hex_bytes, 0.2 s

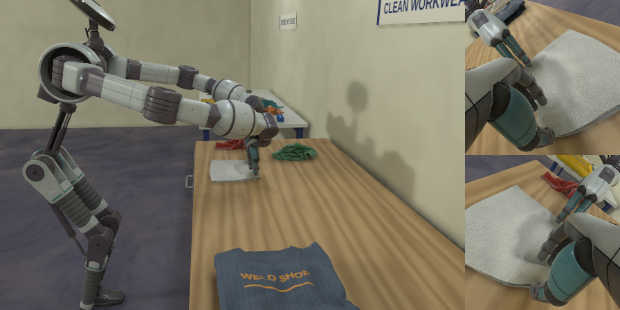R 93 567 1679, -2 100 4, -14 -4 99, 43, tips 21 27 153, 30 90 155, 6 90 154. L 85 565 1888, 0 100 -3, 2 3 100, 42, tips 21 -27 153, 30 -90 154, 6 -89 155. Base. Camera 1417, 0 29 96, 100 0 0

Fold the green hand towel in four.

82F7E96DE801800820A3E80080080080080080080080080081B8776DB7FF7FF7CBA43800800800800800800800800800800800800
